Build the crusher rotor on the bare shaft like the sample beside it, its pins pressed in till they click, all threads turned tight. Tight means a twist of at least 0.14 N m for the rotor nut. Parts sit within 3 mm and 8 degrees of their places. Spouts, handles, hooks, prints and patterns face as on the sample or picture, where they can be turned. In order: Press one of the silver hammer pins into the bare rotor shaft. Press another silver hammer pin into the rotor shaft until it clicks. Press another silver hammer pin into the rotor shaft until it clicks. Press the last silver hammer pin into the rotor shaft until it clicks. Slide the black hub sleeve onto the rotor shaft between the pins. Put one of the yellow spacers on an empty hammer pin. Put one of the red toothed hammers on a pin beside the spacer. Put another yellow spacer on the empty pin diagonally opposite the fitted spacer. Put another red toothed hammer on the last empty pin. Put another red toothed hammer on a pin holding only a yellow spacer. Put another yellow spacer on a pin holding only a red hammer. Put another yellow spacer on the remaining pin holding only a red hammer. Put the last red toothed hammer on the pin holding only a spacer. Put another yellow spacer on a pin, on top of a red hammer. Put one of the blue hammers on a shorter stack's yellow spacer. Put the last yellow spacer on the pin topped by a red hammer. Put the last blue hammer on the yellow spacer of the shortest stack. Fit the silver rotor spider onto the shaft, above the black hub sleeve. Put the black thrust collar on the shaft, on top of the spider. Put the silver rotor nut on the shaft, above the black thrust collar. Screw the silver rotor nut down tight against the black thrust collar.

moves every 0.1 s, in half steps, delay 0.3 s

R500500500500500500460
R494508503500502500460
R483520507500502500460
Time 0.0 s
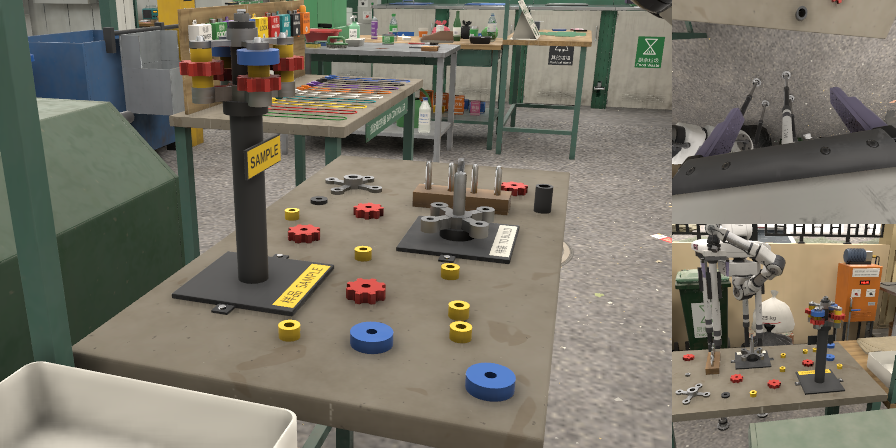C518 R625507550500600499503500600110e596492476

R468538516500504500500
R453556523500508500500
R442570527500510500460e476544502
R434578530500510500460e488528488
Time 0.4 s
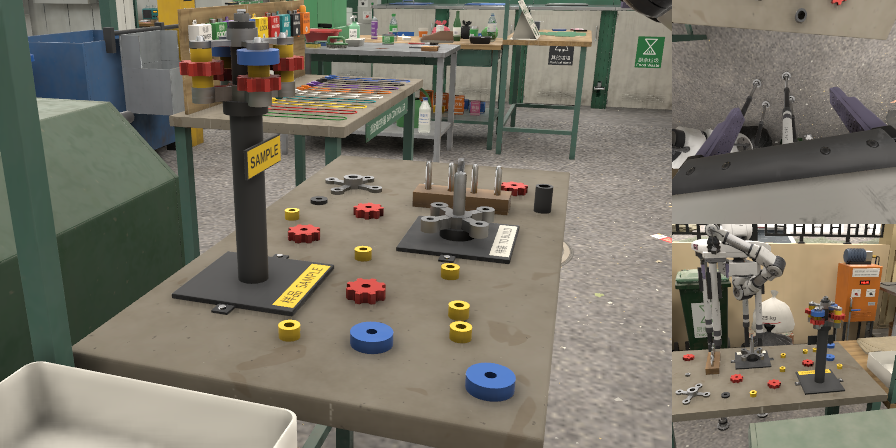C518 R623509551500600499504500600102e595493476

R432578531502510500468e488528492
R432578531502510502500e482540501
R433580533500510502500e488528502
R433580533500510500500e494516499
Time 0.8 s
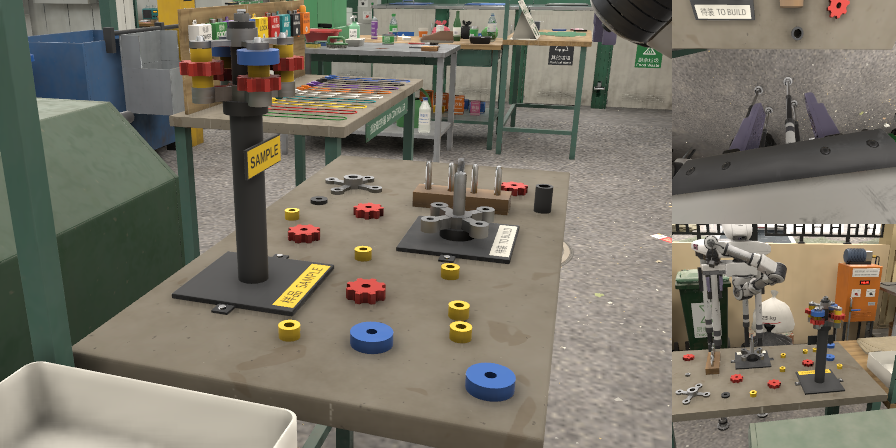C518 R611524557501600499512501599044e591500476

R434578530500510500500
R432580531500510502500
R433582533500510502500
R436582530502510502500
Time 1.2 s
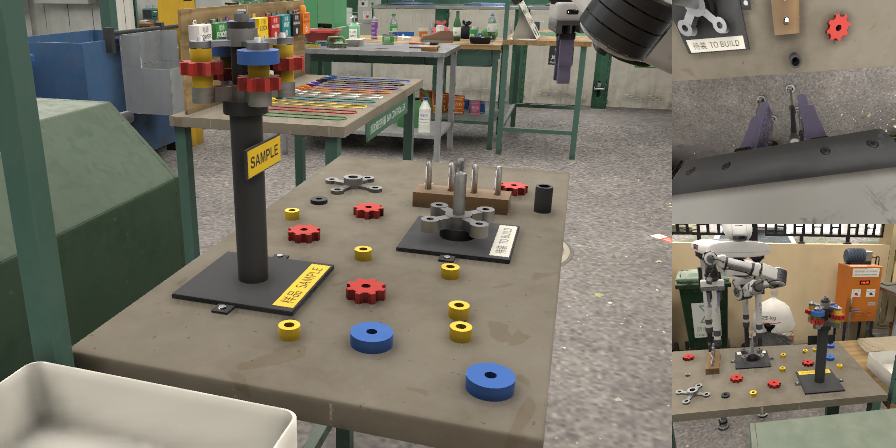C518 R597541564501600499519500598034e589506477

R444586527502512500500
R451590523500512500500
R464584517500508502500
R481572510500506502500
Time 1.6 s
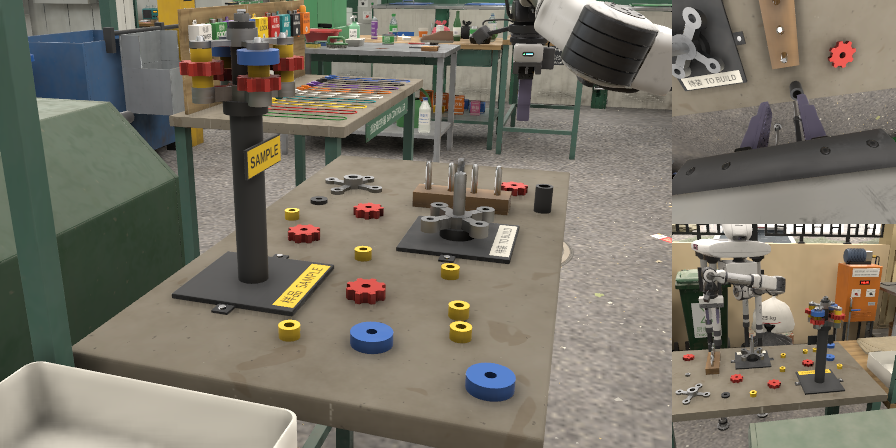C518 R584558570501600500526500596034e585516480

R492546503
R498520500500502500500
hold
hold
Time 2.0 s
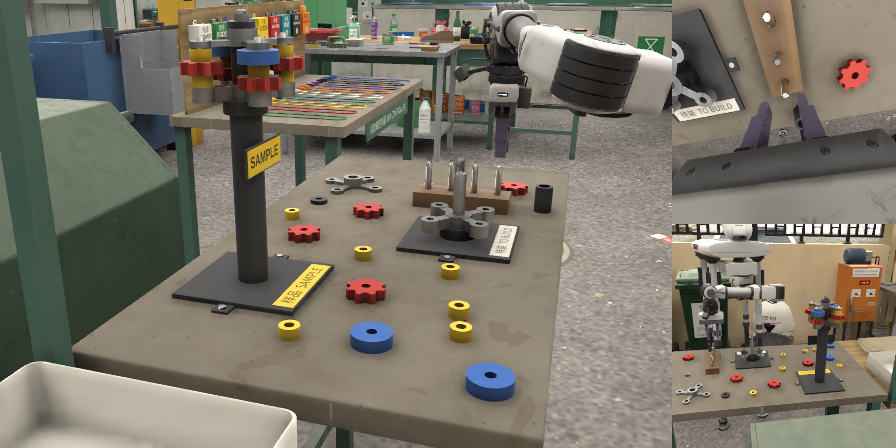C518 R577575573501600499532500595034e582525483

hold
R500502502
R500516502
R501534504
R500546502
R500546502500502500473
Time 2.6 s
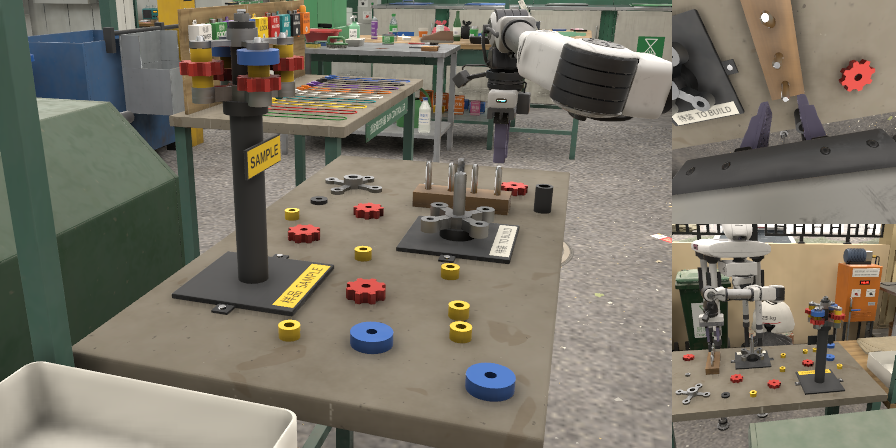C518 R577576573501600500533500594034e582526483

R500532500
R500516500500500500500
R500506500
hold
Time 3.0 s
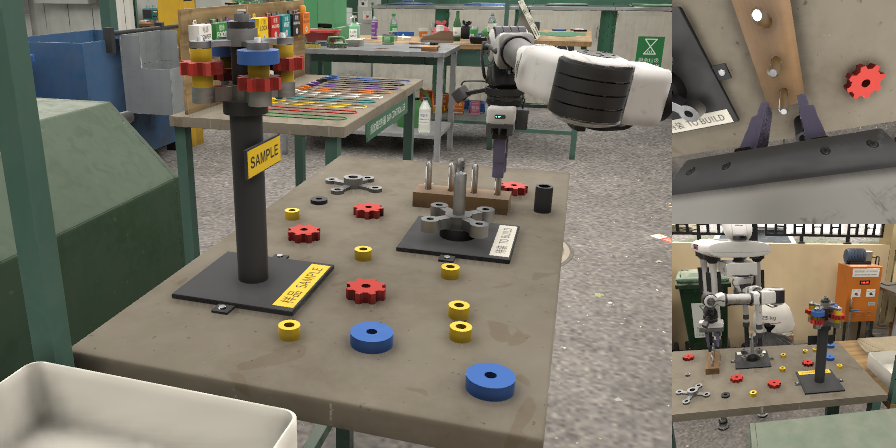C518 R577584573501600499533500594034e581530483

R500502500500500500495
R500502500500500500495
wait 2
R500486500
R500470498
R498448498
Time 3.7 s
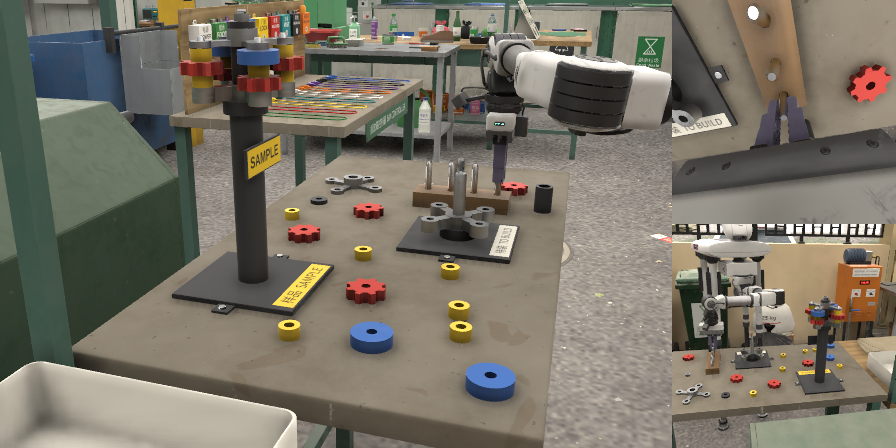C518 R578586573501600500533500594011e581531483

R493436493
R474430478
R450434462
R431452448
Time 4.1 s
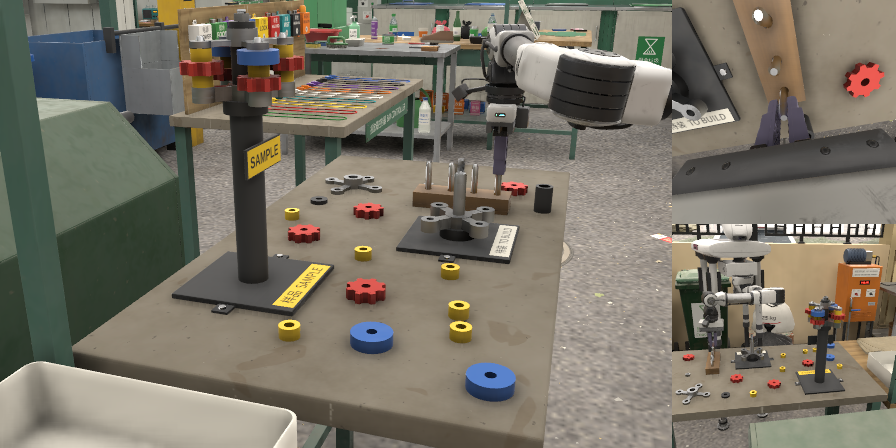C518 R577581573501600500533500594011e582528483

R421474437
R420486431
R425488424
R432490419e517486450
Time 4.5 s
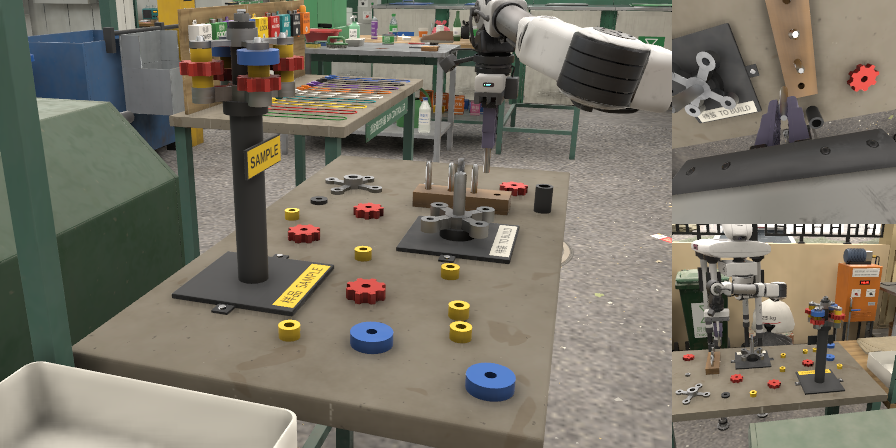C518 R568568566501600500533500594011e583523478

R439492414e523474447
R447494408e523480447
R452498407
R458520416
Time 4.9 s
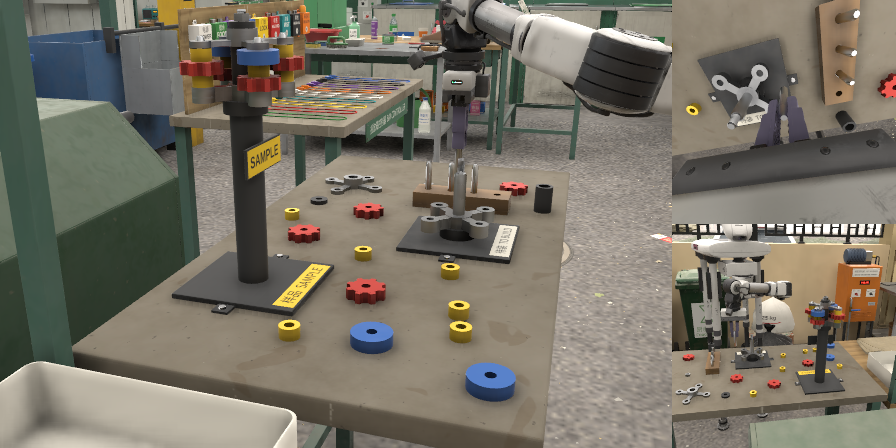C518 R552565551501600500533500594011e586522468

R467540429
R480550457
R490546481
R499528496
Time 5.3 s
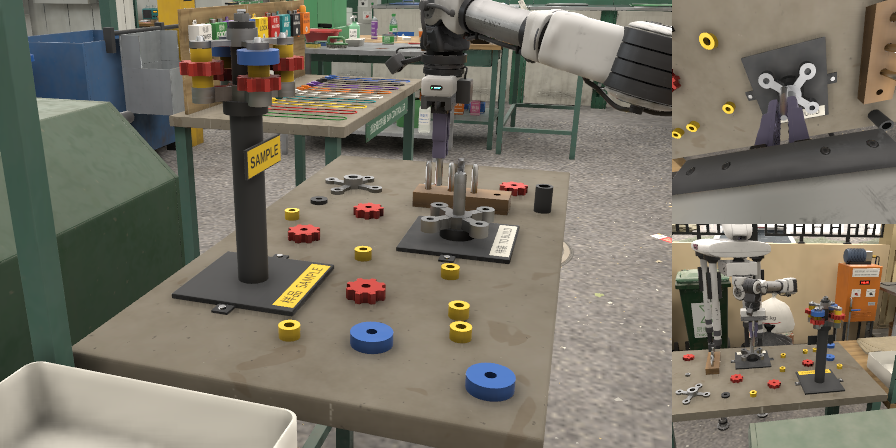C518 R542566533501600500533500594011e591520457

hold
hold
hold
hold
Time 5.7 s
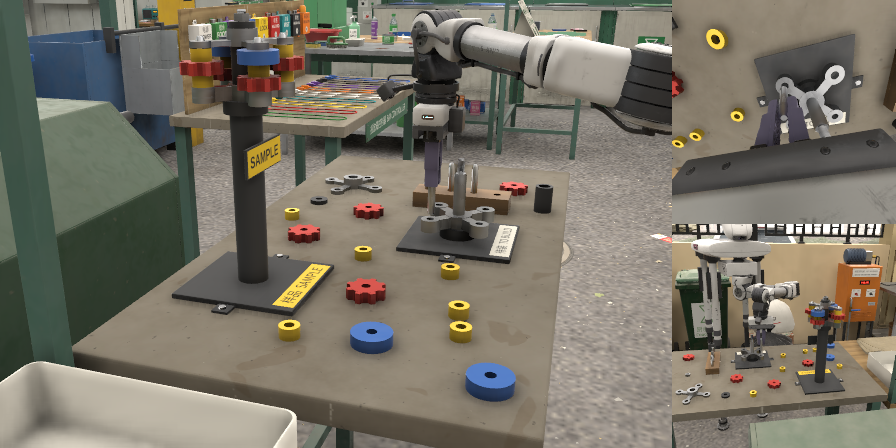C518 R539575527501600500533500594011e592525453

R498506502
R498514502
R498518502
R500518502
R500520500
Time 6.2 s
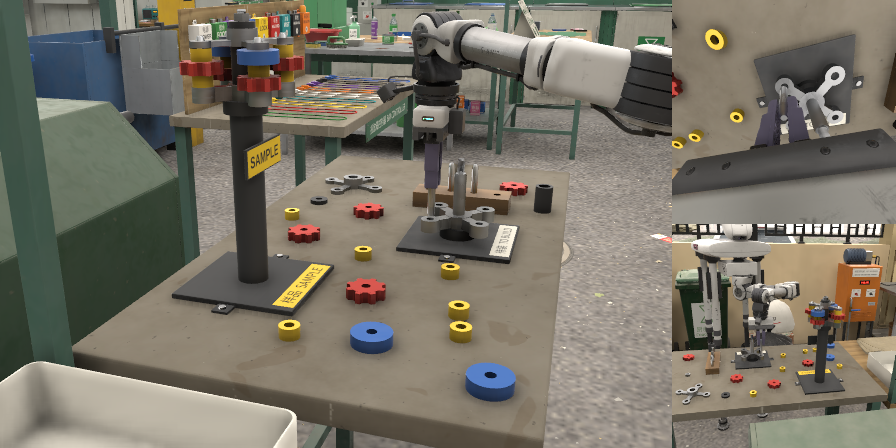C518 R539575527501600500533500594011e591525453

R500522500
R500528500
R500530500
R500530500
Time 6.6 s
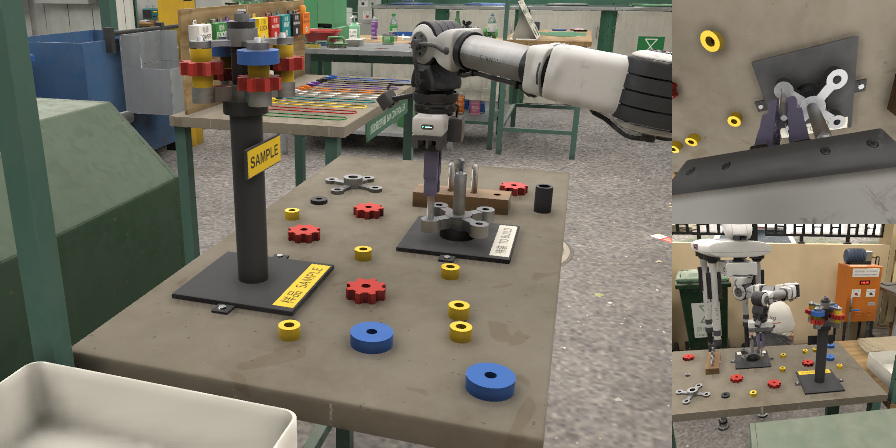C518 R539579527501600500533500594011e591527454

R498530498
hold
hold
R500512500
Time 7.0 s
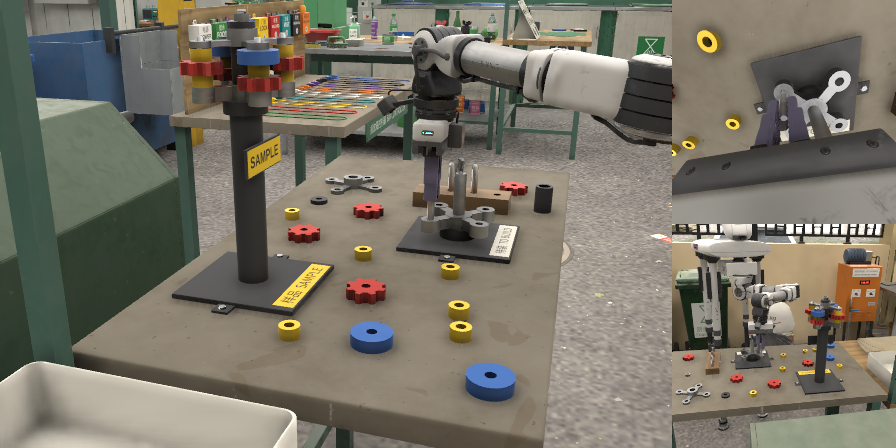C518 R539580527500600500533500594011e591528453

R500500500
R500498500
hold
hold
R500498500500500500510
